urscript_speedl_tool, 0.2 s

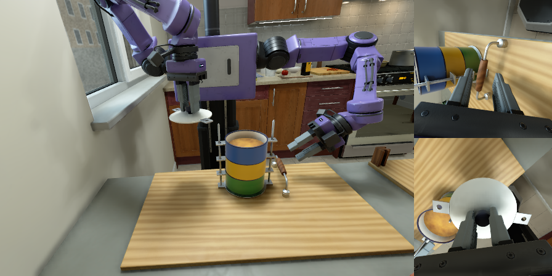R -57 150 536, 0 100 0, -85 0 53, 25. L 260 318 548, -79 61 8, 61 79 -6, 36. Base. Camera 422, -3 42 91, 100 6 0

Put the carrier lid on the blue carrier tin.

speedl(in_tool([-0.060, -0.201, -0.066, 0.01, -0.01, -1.29]), a=5) # right
rq_move(215) # right
speedl(in_tool([0.000, 0.000, 0.000, 0.00, 0.00, 0.00]), a=5) # left
rq_move(158) # left
set_base([0.000, 0.000, 0.00])
